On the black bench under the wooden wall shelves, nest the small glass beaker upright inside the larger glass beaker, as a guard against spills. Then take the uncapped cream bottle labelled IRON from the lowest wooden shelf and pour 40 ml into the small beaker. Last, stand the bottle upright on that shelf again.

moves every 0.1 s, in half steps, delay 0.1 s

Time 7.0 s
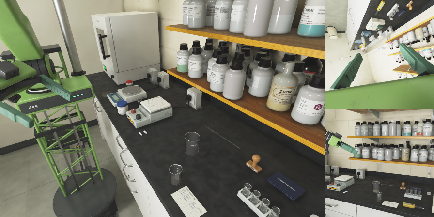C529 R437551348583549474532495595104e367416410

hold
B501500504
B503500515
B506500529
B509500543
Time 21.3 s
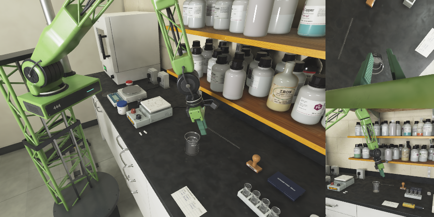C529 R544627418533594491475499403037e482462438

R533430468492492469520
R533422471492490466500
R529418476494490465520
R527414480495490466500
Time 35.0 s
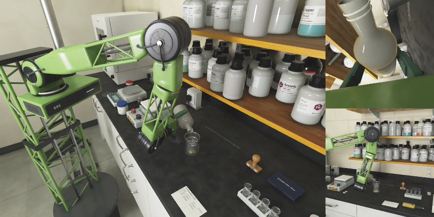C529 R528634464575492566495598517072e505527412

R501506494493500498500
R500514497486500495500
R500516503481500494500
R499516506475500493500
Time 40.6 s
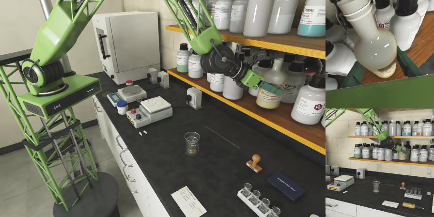C529 R603574410589545500500500400072e475456434

R543510501
R527512500
R511510502
R504506502
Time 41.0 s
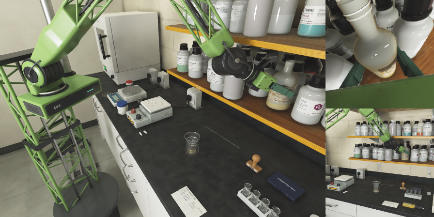C529 R612576410589545501500500400072e481462435

hold
hold
hold
hold
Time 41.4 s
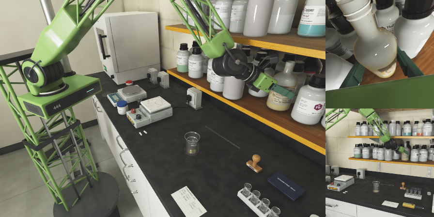C529 R612576410589545501500500400072e481463435

R500500500500500500513
hold
hold
hold
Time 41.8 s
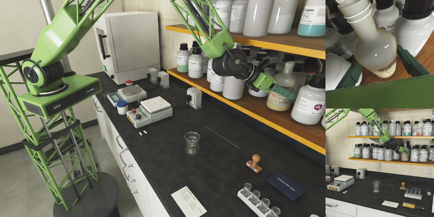C529 R612576410589545501500500400085e481463435

R496500501
R486500501
R470498500
R453498500
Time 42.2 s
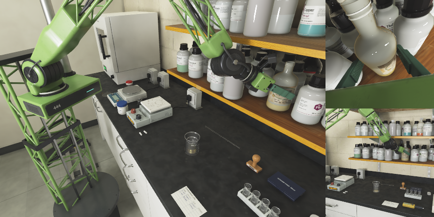C529 R610576410589545501500500400085e481462435

R436498500
R424496499
R414492499
R406490500
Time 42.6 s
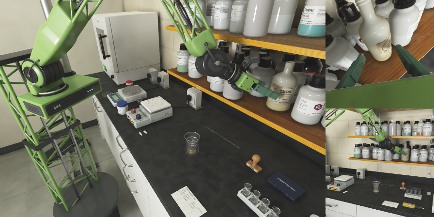C529 R595575410589545500500500400085e474455434

R401488501
R398490500
R400490499
R404488501
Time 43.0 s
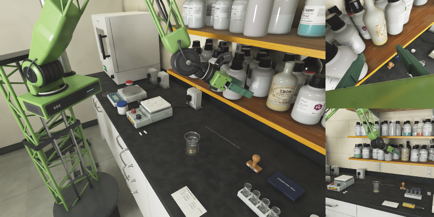C529 R572573410589545500500500400085e464445432

R421492501
R448496501
R473500500
hold
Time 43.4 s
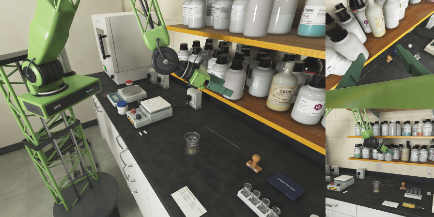C529 R557571410589545500500500400085e456439431

R496498498
R500500500
hold
hold
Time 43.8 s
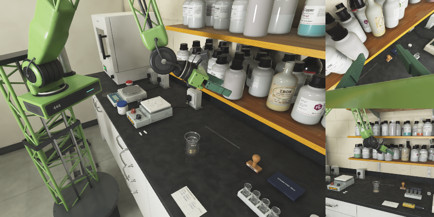C529 R556571410589545501500500400085e455438431

hold
hold
hold
hold
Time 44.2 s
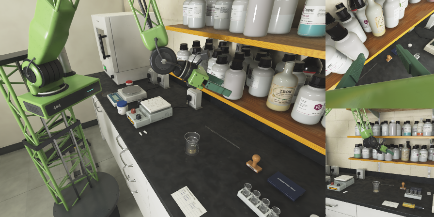C529 R556571410589545501500500400085e455438431

hold
hold
hold
hold
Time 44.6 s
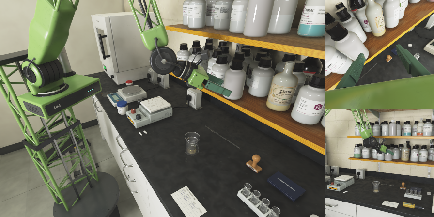C529 R557571410589545501500500400085e455438431

hold
hold
hold
hold
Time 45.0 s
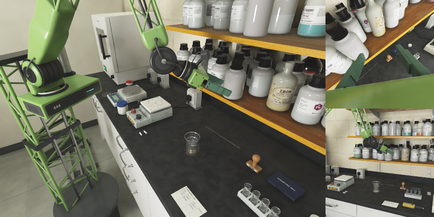C529 R557571410589545501500500400085e455438431

hold
hold
hold
hold
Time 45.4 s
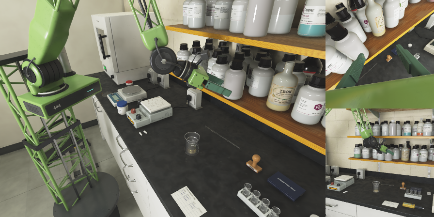C529 R557571410589545501500500400085e455438431

done
